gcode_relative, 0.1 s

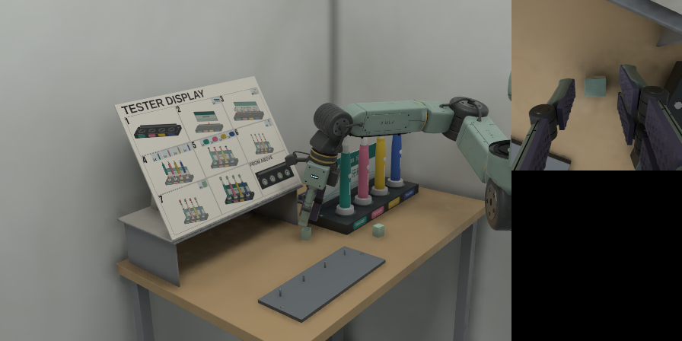R 684 76 911, 24 10 -97, 38 -92 0, 39. Base. Camera -83 1053 1442, 66 -69 -31, -73 -68 -4

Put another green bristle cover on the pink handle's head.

G91 G1 X-0.6 Y0.9 Z-11.3
